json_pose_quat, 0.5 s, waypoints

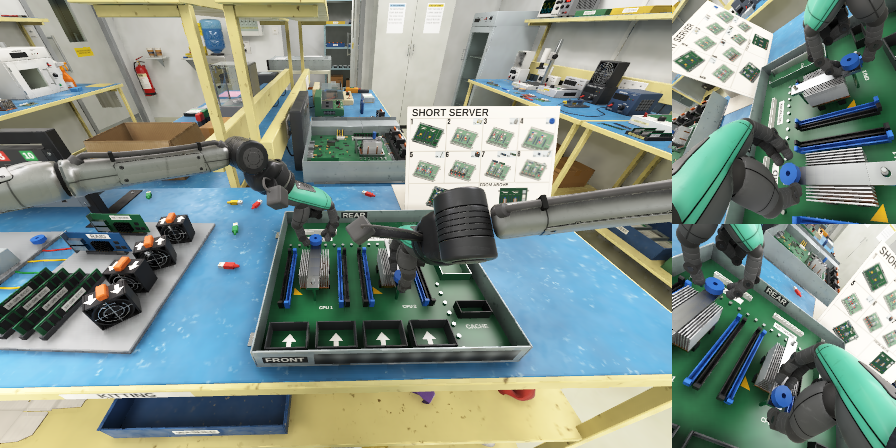R 460 -114 81, 0 1 -100, 100 -6 -1, 31, tips 15 23 124, 24 69 126, 6 69 125, -10 41 60, -22 40 54. L 562 44 85, 0 1 -100, -45 89 0, 30, tips 17 -24 124, 24 -69 125, 6 -69 126, -10 -43 56, -22 -41 51. Base. Camera 158 1 433, 79 0 -61, 0 -100 0
{"right": {"position": [0.460, -0.114, 0.081], "rotation": [0.006, -0.728, -0.686, -0.002], "gripper": 0.031, "thumb": [0.015, 0.023, 0.124], "index": [0.024, 0.069, 0.126], "middle": [0.006, 0.069, 0.125], "ring": [-0.010, 0.041, 0.060], "little": [-0.022, 0.040, 0.054]}, "left": {"position": [0.562, 0.044, 0.085], "rotation": [0.003, -0.232, 0.973, 0.003], "gripper": 0.030, "thumb": [0.017, -0.024, 0.124], "index": [0.024, -0.069, 0.125], "middle": [0.006, -0.069, 0.126], "ring": [-0.010, -0.043, 0.056], "little": [-0.022, -0.041, 0.051]}, "base": [0.000, 0.000, 0.000]}

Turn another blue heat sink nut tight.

{"right": {"position": [0.462, -0.113, 0.083], "rotation": [0.006, -0.409, -0.913, -0.003], "thumb": [0.015, 0.024, 0.125], "middle": [0.006, 0.070, 0.125], "ring": [-0.010, 0.040, 0.066], "little": [-0.021, 0.040, 0.059]}, "left": {"position": [0.562, 0.044, 0.084], "rotation": [0.001, -0.588, 0.809, 0.002], "thumb": [0.015, -0.024, 0.124], "index": [0.024, -0.068, 0.125], "ring": [-0.010, -0.041, 0.062], "little": [-0.022, -0.040, 0.054]}}
